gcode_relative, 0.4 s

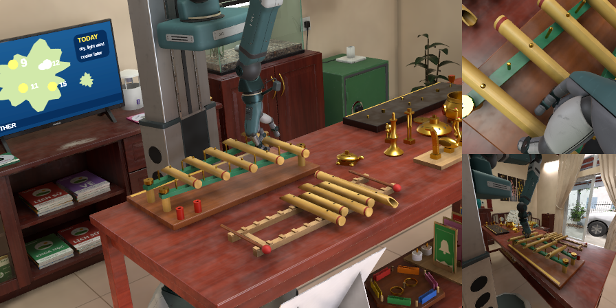R 303 -19 871, 23 57 -79, -16 -78 -60, 24, tips 16 19 124, 15 73 125, 6 44 70. Base. Camera 1426 -1499 1551, -61 70 -36, 77 63 -10

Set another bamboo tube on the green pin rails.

G91 G1 X-0.4 Y-0.5 Z8.7 A0.0 B0.0 C0.0 S20.2
M100 (thumb) -0.1 3.7 1.2
M100 (index) 0.0 -1.7 0.4
M100 (middle) 0.0 -0.5 1.0
